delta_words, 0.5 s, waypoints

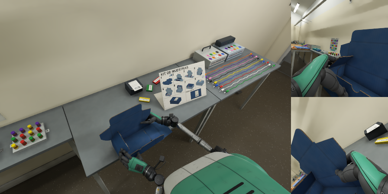R 1 858 573, -86 13 -49, -50 -15 85, 0, tips 17 42 123, 22 53 126, 4 52 124, -13 49 123, -27 50 110. L -59 866 372, -38 46 80, 85 51 12, 96, tips 8 11 123, 21 -103 125, 4 -103 125, -13 -101 121, -28 -98 106. Base. Camera 1752, 2 73 68, 100 -3 0

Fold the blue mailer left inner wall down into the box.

R left 2 down 8 near 5 ccw 1 tipright 1t501534480i497473485m501488493r502491495l500500500 L right 5 down 7 away 13 tipnear 16 ccw 4 tipright 7 close 3t508498501i501501501m500502500r500501500l500499500 B500500500
